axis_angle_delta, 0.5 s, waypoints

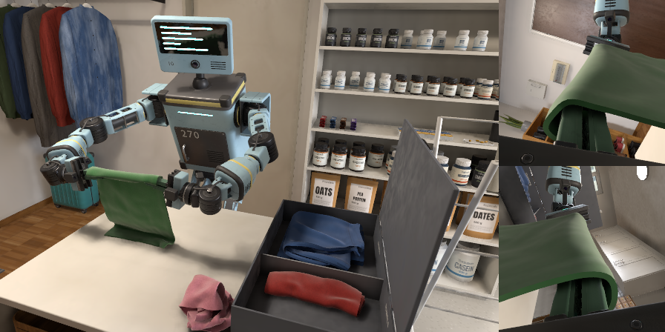R 639 -106 1042, 0 99 13, 3 -13 99, 3. L 645 91 1053, 2 -99 14, -4 -14 -99, 3. Base. Camera 1455 673 1467, -89 -28 -35, -31 95 4

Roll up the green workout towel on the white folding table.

right position: -2.4 -0.1 -0.9; rotation: -0.04 0.99 0.13 6.8; gripper: 0.1
left position: -2.4 0.1 -1.0; rotation: 0.07 0.99 -0.13 6.5; gripper: 0.1
